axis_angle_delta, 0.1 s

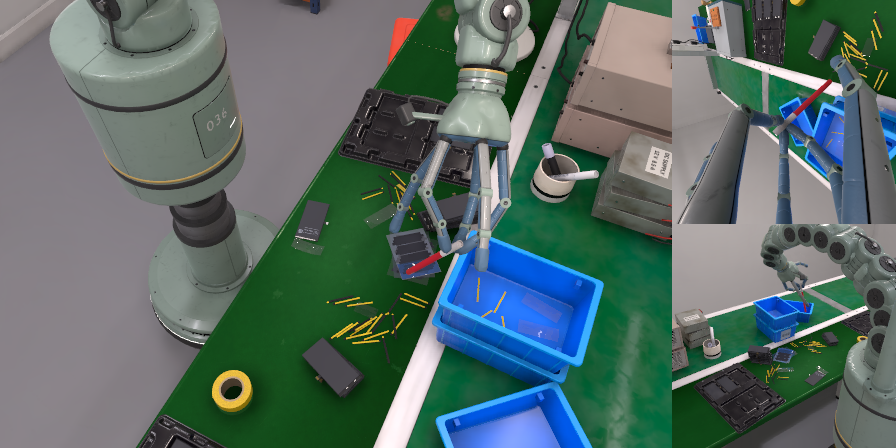R 647 -176 1045, 19 -70 -69, 75 56 -36, 7, tips 0 -10 191, 103 -33 189, 6 8 191, -6 8 191, -103 -33 189. Camera 680 -594 1647, -26 52 -82, 90 44 -1

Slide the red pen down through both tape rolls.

position: -3.2 -4.6 -1.4; rotation: -0.44 0.37 -0.82 5.6; gripper: 0.0; thumb: 0.0 0.8 -0.3; index: 0.0 0.0 0.0; middle: -0.2 -0.7 -0.3; ring: 0.3 -0.6 -0.2; little: 0.0 0.0 0.0
